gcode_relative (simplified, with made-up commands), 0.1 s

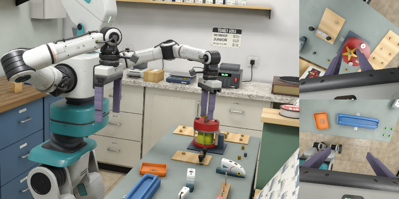R 320 -340 271, 0 0 -100, 0 -100 0, 128. L 553 215 161, 0 0 -100, -65 76 0, 49. Base. Camera 876 -1585 654, -31 92 -23, 94 33 5

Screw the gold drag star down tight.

T2 G91 G1 X-0.9 Y-0.3 Z0.0 A0.0 B0.0 C-12.6 S39.7
